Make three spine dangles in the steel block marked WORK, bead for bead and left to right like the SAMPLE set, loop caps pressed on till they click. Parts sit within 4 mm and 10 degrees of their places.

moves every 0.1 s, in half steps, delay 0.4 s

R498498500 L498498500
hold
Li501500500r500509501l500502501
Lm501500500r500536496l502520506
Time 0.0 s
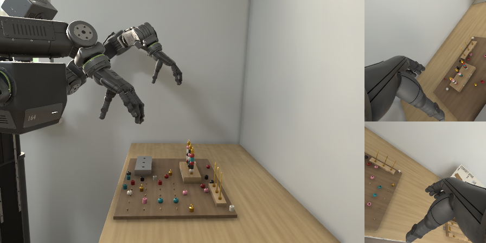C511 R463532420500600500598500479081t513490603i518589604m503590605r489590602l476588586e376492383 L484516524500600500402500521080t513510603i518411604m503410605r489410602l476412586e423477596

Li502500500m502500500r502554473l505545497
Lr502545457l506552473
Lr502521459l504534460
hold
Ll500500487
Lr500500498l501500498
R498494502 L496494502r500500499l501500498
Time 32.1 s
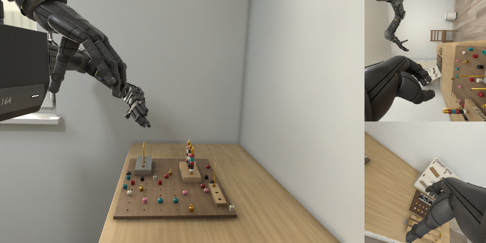C511 R465509354500600500600500491081t513490603i518589604m503590605r489590602l476588586e384486311 L467556511564561453533533589015t512475605i520447605m506447605r492466555l482467550e389499568

L596522410506452497500
L590542414506452499500
L583564421506450499500
L574584428504450501500
L567598435504450501500e542654416
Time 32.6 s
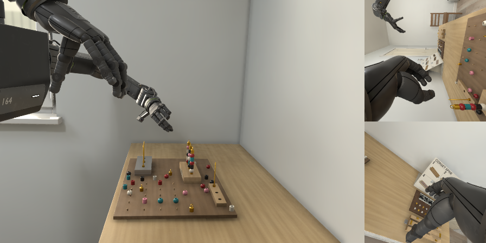C511 R465510354500600500600500491081t513490603i518589604m503590605r489590602l476588586e384486311 L489555493570561464519532593015t512475605i520447605m506447605r492466555l482467550e408505565

L561606440504450500500e532654401
L558608445506452499500e523644392
L555602453506456499500
L547582470504470500500
L535560488
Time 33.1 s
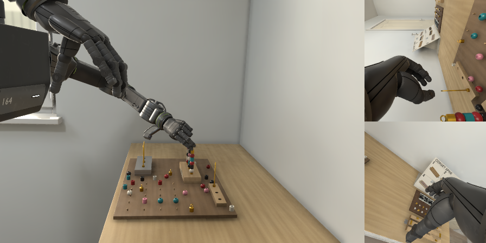C511 R465510354500600500600500491081t513490603i518589604m503590605r489590602l476588586e384486311 L509568476578562494484529594015t512475605i520447605m506447605r492466555l482467550e424524553

L520534498
hold
L500506500
L498502502
hold
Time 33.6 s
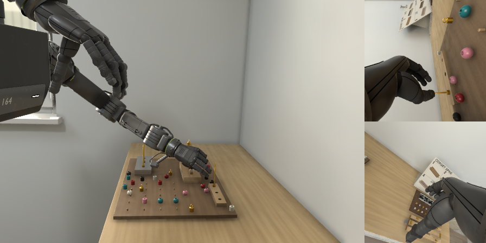C511 R465510354500600500600500491081t513490603i518589604m503590605r489590602l476588586e384486311 L521586468577562516460526588015t512475605i520447605m506447605r492466555l482467550e428546535

hold
hold
hold
L498498502
L499498504
hold
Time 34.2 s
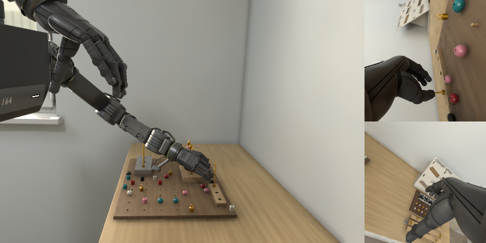C511 R465510354500600500600500491081t513490603i518589604m503590605r489590602l476588586e384486311 L522588468577562517460526588015t512475605i520447605m506447605r492466555l482467550e428548533

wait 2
L504500503500498500500
L513500506
L519498510
L524498511
L524498511
L519498510500500502500
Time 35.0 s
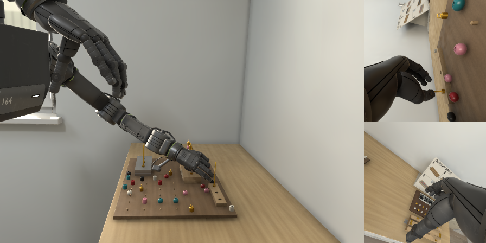C511 R465510354500600500600500491081t513490603i518589604m503590605r489590602l476588586e384486311 L522588469577562517459526588015t512475605i520447605m506447605r492466555l482467550e428548533

L513498508
hold
hold
Lt500497500i500503500m500503500
L498498500t500494500i500505500m500505500
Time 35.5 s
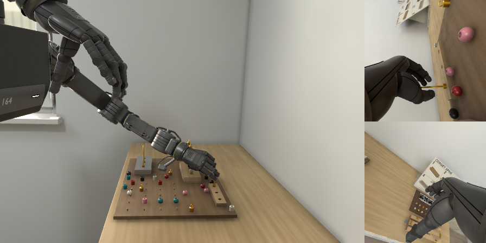C511 R465510354500600500600500491081t513490603i518589604m503590605r489590602l476588586e384486311 L527588471576562517459526587015t512475605i520447605m506447605r492466555l482467550e431546532

Li500505500m500505500
Lt500494500i500505500m500505500
Lt500495500i500505500m500505500
Lt500495500i500506500m500505500
Lt500498499i500503499m500501499
Lt501496499m500501499r500500499
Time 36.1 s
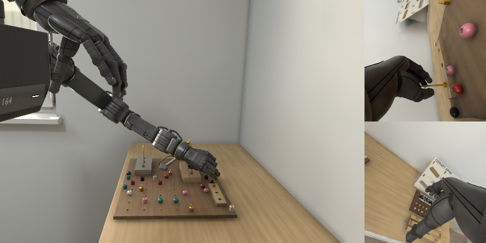C511 R465510354500600500600500491081t513490603i518589604m503590605r489590602l476588586e384486311 L528588471576563518459525588007t512470605i520451605m506451605r492466555l482467550e431546532

Lt501495498i500502499m500502499r500500498l500500499
hold
Li499503500l500500498
Lt501496499i499503499
hold
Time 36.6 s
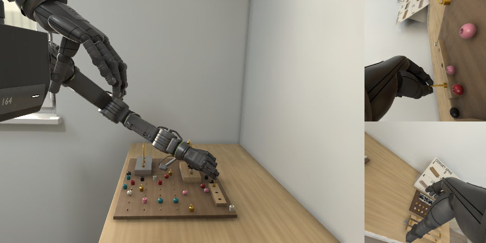C511 R465510354500600500600500491081t513490603i518589604m503590605r489590602l476588586e384486311 L528588471576563518459525588000t512467605i520455605m506455605r492466555l482467550e431546532

L498494500
L498488500
L498484502
hold
hold
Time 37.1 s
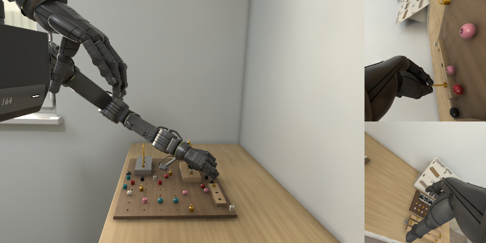C511 R465510354500600500600500491081t513490603i518589604m503590605r489590602l476588586e384486311 L528588471576563518459525588000t512466604i520455606m506456605r492466553l482467548e431546532

hold
hold
L498482500
L496462502
L489434509500508500500
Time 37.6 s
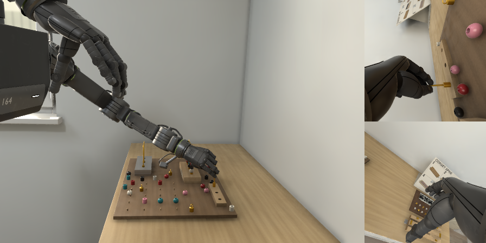C511 R465510354500600500600500491081t513490603i518589604m503590605r489590602l476588586e384486311 L528586471576563517459525588000t512466605i520455606m506456605r492466553l482467548e432544533

L480412519500518502500
L468392532502530504500
L458382539503540506500
L455388544503540508500
L457402544503538508500
L460416539503534508500
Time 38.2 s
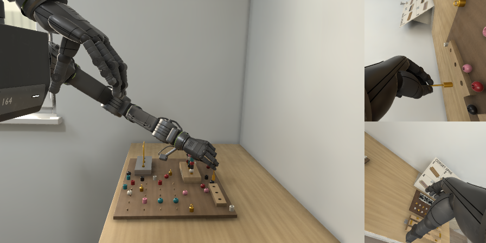C511 R465510354500600500600500491081t513490603i518589604m503590605r489590602l476588586e384486311 L527578472576563515462525589000t512466605i520455606m506456605r492466553l482467548e433538538

L459428541501532506500
L456438548501530506500e493334505
L453444556501530506500e480358502
L441456564503534506500e458408517
L430470571503538508500e438464534
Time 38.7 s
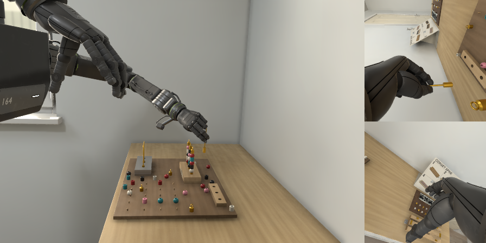C511 R465510354500600500600500491081t513490603i518589604m503590605r489590602l476588586e384486311 L519557478576565496486521597000t512466605i520455606m506456605r492466553l482467548e432509552

L417484579505540509500e425508546
L408494588507544511500e417534548
L401500595507542511500e403550550
L393502600507530509500e385576550
L391508600505516505500e368594540
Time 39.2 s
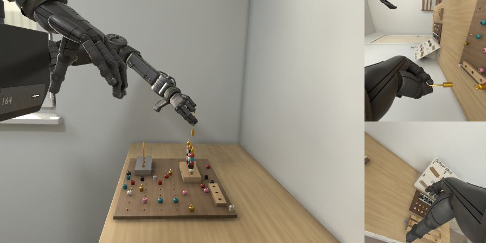C511 R465510354500600500600500491081t513490603i518589604m503590605r489590602l476588586e384486311 L508546488572567480508521597000t512466605i520455606m506456605r492466553l482467548e425485556

L391526596e366592529
L396548591e381566517
L409578580e412532507
L422602570e444508503
L435616560e472494501
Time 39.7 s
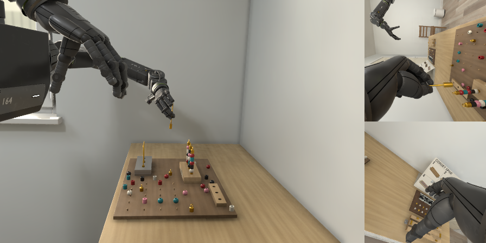C511 R465510354500600500600500491081t513490603i518589604m503590605r489590602l476588586e384486311 L488545506562571466530519593000t512466605i520455606m506456605r492466553l482467548e403497566

L442618551e500484502
L453608542e518482502
L463590531e530486500
L478570517
L489552507
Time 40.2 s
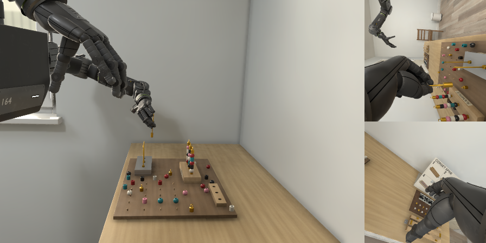C511 R465509355500600500600500491081t513490603i518589604m503590605r489590602l476588586e384486311 L472558521561571465531519593000t512466605i520455606m506456605r492466553l482467548e386505568

L494532503
hold
hold
hold
hold
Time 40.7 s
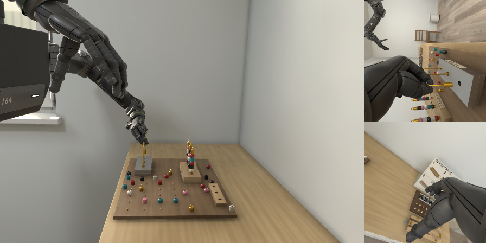C511 R465509355500600500600500491081t513490603i518589604m503590605r489590602l476588586e384486311 L464579528561571465531519593000t512466605i520455606m506456605r492466553l482467548e390503568

hold
hold
L498498498
L498498496
hold
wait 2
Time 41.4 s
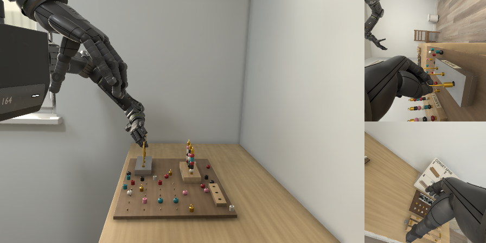C511 R465510355500600500600500491081t513490603i518589604m503590605r489590602l476588586e384486311 L464581528561572466531518593000t512466605i520455606m506456605r492466553l482467548e392503568

L500502498500500502500
L500506498
L500508496
L500506496
L500504496502500500500
L500502496
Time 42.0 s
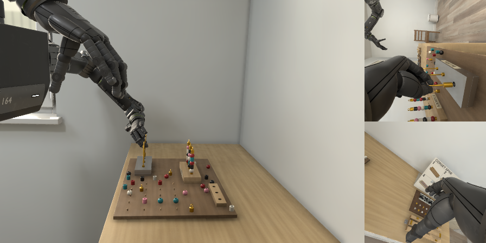C511 R465510355500600500600500491081t513490603i518589604m503590605r489590602l476588586e384486311 L464581528560572466531519593000t512466605i520455606m506456605r492466553l482467548e392503568

L498502498498500498500
L496502500493500495500
L495502505489500491500
L493504509484500488500
L493504509484500488500
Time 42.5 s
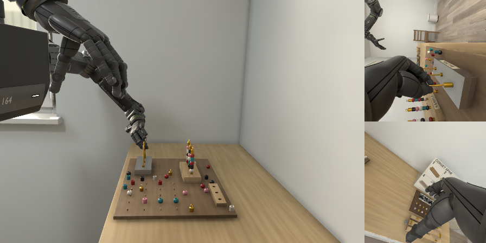C511 R465510355500600500600500491081t513490603i518589604m503590605r489590602l476588586e384486311 L464583527560573466531518593000t512466605i520455606m506456605r492466553l482467548e393503568

L493506507487500490500
L495504505
hold
hold
hold
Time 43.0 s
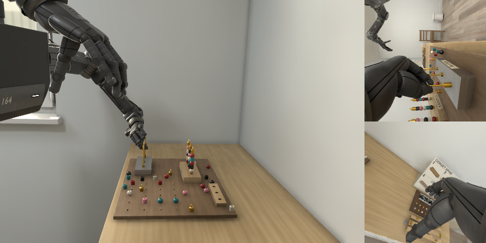C511 R465510355500600500600500491081t513490603i518589604m503590605r489590602l476588586e384486311 L463583528564565460532524591000t512466605i520455606m506456605r492466553l482467548e395504568

L498506500
L498510500t501497499r500500499
L498510498t500499500i500501500m500501500r500500499
L498506498t500501500i500499500m500499500r500500501
Lt500501500i500498500m500498500r500500501
Lt500502500i500498500m500497500
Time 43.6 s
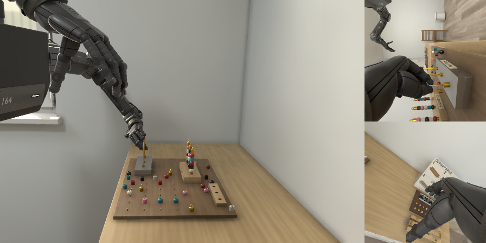C511 R465510355500600500600500491081t513490603i518589604m503590605r489590602l476588586e384486311 L463584529566563458533526591000t512466605i520455606m506456605r492466553l482467548e397504567

Lt500503500i500497500m500497500
Lt500506500i500494500m500494500
Lt500507500i500493500m500493500r500500501l500500501
hold
Lr500500502l500500501
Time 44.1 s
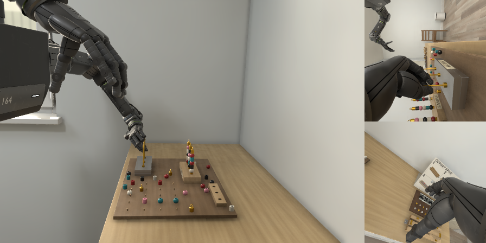C511 R465510355500600500600500491081t513490603i518589604m503590605r489590602l476588586e384486311 L463585529565563459533526591001t512468605i520453606m506454605r492466553l482467547e398504567

Lt501501500l500500502
hold
hold
hold
L484496504
L471492510t500502500i500498500m499498500
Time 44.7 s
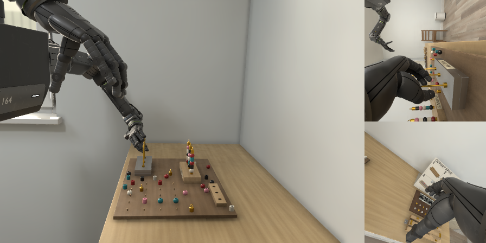C511 R465510355500600500600500491081t513490603i518589604m503590605r489590602l476588586e384486311 L463585528565563459533526591016t512475605i520446606m506447605r492466555l482467549e398504567

L466488516500496502500t500503500i500497500m499497500
L470486522499490508500
Re498500500 L485484524498480516500e466486504
L499484528499472522500
L510486529499468528500
L516484528500466530500
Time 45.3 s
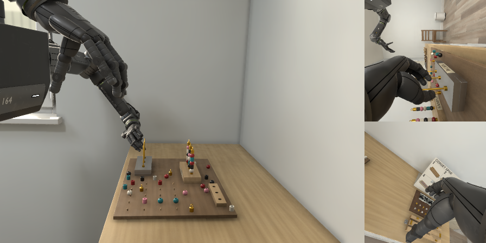C511 R465510355500600500600500491081t513490603i518589604m503590605r489590602l476588586e384486311 L459584530566564459531526591020t513477605i520444606m505444605r492466556l482467550e394504568

L516484530500464530500
L516482528500464530500
L519482526500462530500
L525484519500462530500
L528486513498464531500
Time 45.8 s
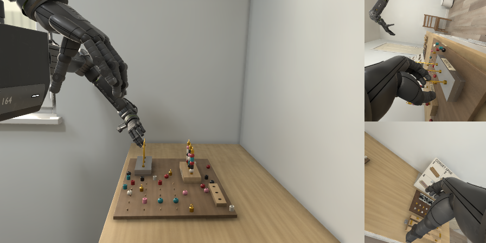C511 R465510355500600500600500491081t513490603i518589604m503590605r489590602l476588586e384486311 L460582536561573470511530595022t513478605i520443606m505444605r492466556l482467550e388501568

L529486508498464531500
L529486503500464530500
L528488499500464530500
L526488495500464530500
L527490493500462530500
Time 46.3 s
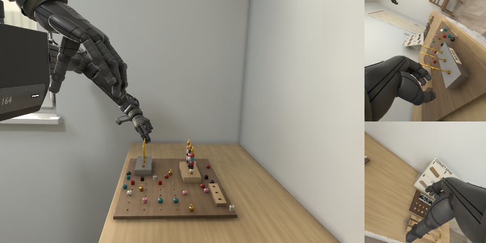C511 R465509355500600500600500491081t513490603i518589604m503590605r489590602l476588586e384486311 L464579541549586484479529593022t513478605i520443606m505444605r492466556l482467550e385499569

L529490488500462530500
L531490486500462530500
L530490484500464530500
L532490484497464529500
L532490482497464529500
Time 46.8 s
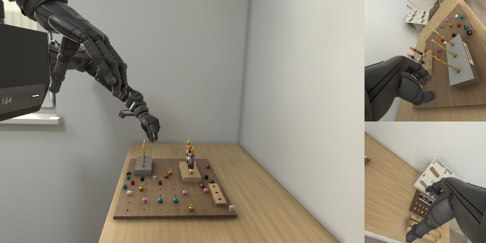C511 R465510355500600500600500491081t513490603i518589604m503590605r489590602l476588586e384486311 L469578542532595494451522584022t513478605i520443606m505444605r492466556l482467550e387497568

L530492482499466526500
L524494485501472522500
L517496490500480516500
L509496495501488508500
L504496498500494504500
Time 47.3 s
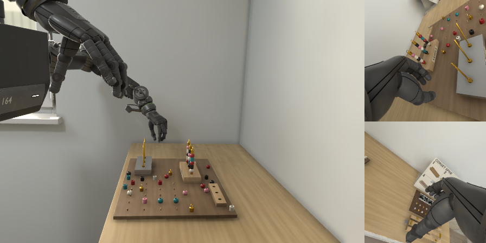C511 R465510355500600500600500491081t513490603i518589604m503590605r489590602l476588586e384486311 L475576539511599499428509569022t513478605i520443606m505444605r492466556l482467550e393497568

hold
hold
hold
L512506497t500502500i500499500m500498500
L531512492
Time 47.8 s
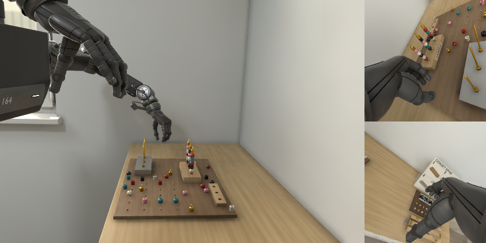C511 R465510355500600500600500491081t513490603i518589604m503590605r489590602l476588586e384486311 L479576537500600500419500558022t513478605i520443606m505444605r492466556l482467550e396499568

L563524486
L589534483
L610544478e596570464
L622548475
L624548473
L616546474
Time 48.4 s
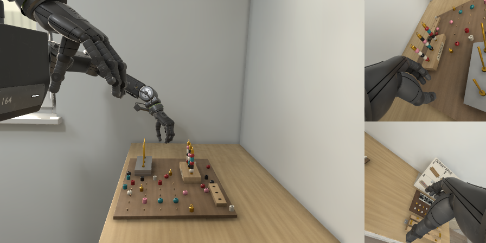C511 R465509354500600500600500491081t513490603i518589604m503590605r489590602l476588586e384486311 L483577536500600500418500558025t513480605i520442606m505442605r492466556l482467550e400503567

L586544481
L553542487
L526528495
hold
hold
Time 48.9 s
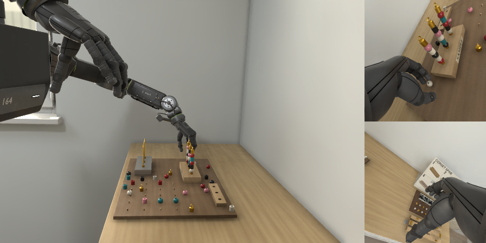C511 R465510355500600500600500491081t513490603i518589604m503590605r489590602l476588586e384486311 L507587531499600499419500558025t513480605i520442606m505442605r492466556l482467550e421517557

L498500500
hold
hold
L498510500
L498520500500498500500
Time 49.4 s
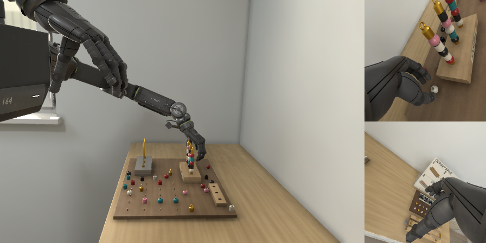C511 R465509354500600500600500491081t513490603i518589604m503590605r489590602l476588586e384486311 L514593530500600500418500558025t513480605i520442606m505442605r492466556l482467550e428522551

L498530500
L498530500
L498520498
L498510500
hold
Lt500496500i500504500m500503500
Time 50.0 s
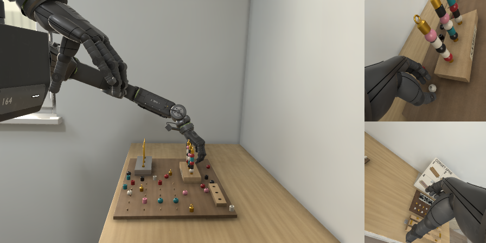C511 R465510354500600500600500491081t513490603i518589604m503590605r489590602l476588586e384486311 L514595530500600500418500557025t513480605i520442606m505442605r492466556l482467550e428524551

Lt500494500i500507500m500505500
Lt500494500
Lt500493500i499507500m500505500
Lt500494500i499507500m500505500
Lt500493499i500507499m500505500
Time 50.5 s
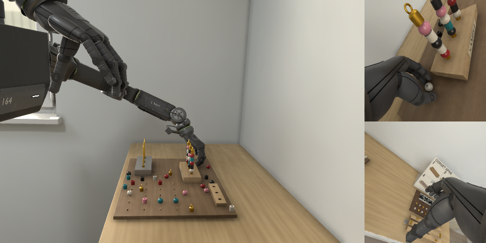C511 R465510354500600500600500491081t513490603i518589604m503590605r489590602l476588586e384486311 L514598530500600500418500557024t513479605i520443606m505442605r492466556l482467550e429525550

Lt500496499i500507499m500505500
Lt500494498i500503499m500501499
Lt501491498i499503499m500501499r500500498l500500499
Ll501500498
Lm500502499r500500497
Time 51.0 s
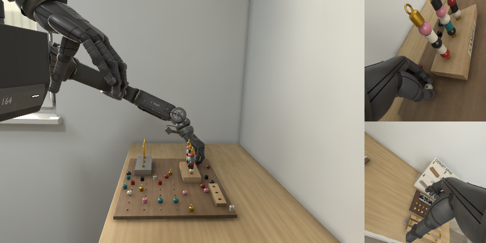C511 R465510354500600500600500491081t513490603i518589604m503590605r489590602l476588586e384486311 L514598530500600500418500557010t513474606i520452606m505449606r492466556l482467550e429525550

Ll501500498
hold
hold
L498486500i499504499r500499499l500499499
L492470499
L471448497500506500500
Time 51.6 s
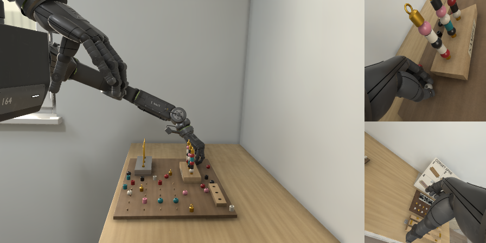C511 R465510354500600500600500491081t513490603i518589604m503590605r489590602l476588586e384486311 L514598530500600500418500557009t512473605i521453606m505450605r492466553l483467548e429525550

L443432497500512500500
L417422494500520500500
L398420492498522500500
L390420489498526500500
L387422484498526500500
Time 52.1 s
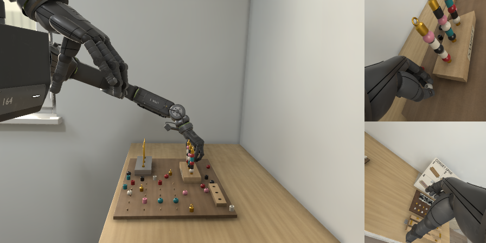C511 R465510354500600500600500491081t513490603i518589604m503590605r489590602l476588586e384486311 L513593529500600500419500558009t512472605i521453606m505449605r492466552l482466547e427523552

L387428468498528502500
L389438451498528502500
L395452430498528502500
L401464415498526502500t502493498i498505498r500500499
L410474406498526502500
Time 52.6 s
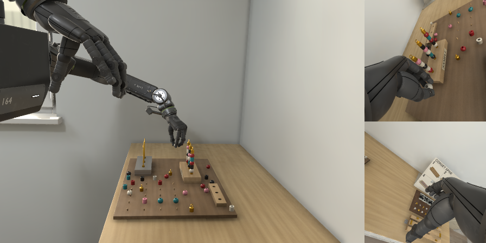C511 R465509355500600500600500491081t513490603i518589604m503590605r489590602l476588586e384486311 L493577528501600501429501570009t512472605i521453606m505449605r492466552l482466547e411511563

L420482409498524502500
L438486423498520502500
L455490443498514502500
L472494465
hold
